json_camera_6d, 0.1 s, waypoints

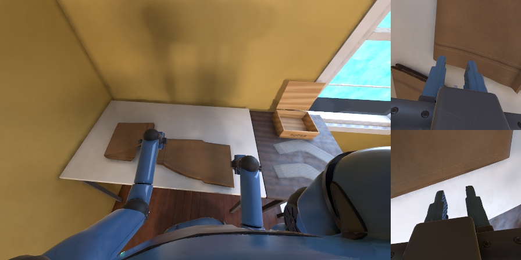R 228 198 813, 2 24 97, 5 -97 24, 30. L -203 83 901, 3 24 97, -5 97 -24, 30. Base. Head -12 52. Camera 847, 0 -61 -79
{"right": {"position": [0.228, 0.198, 0.813], "rotation": [-0.999, -0.041, 0.030, 0.047, -0.969, 0.241], "gripper": 0.030}, "left": {"position": [-0.203, 0.083, 0.901], "rotation": [0.999, 0.038, -0.035, -0.046, 0.971, -0.237], "gripper": 0.030}, "base": [0.000, 0.000, 0.000], "head": [-0.211, 0.909]}

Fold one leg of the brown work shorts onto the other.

{"right": {"position": [0.228, 0.197, 0.814], "rotation": [-0.999, -0.041, 0.030, 0.047, -0.969, 0.242], "gripper": 0.030}, "left": {"position": [-0.203, 0.083, 0.902], "rotation": [0.999, 0.038, -0.035, -0.046, 0.970, -0.237], "gripper": 0.030}, "base": [0.047, -0.034, 0.025], "head": [-0.224, 0.913]}
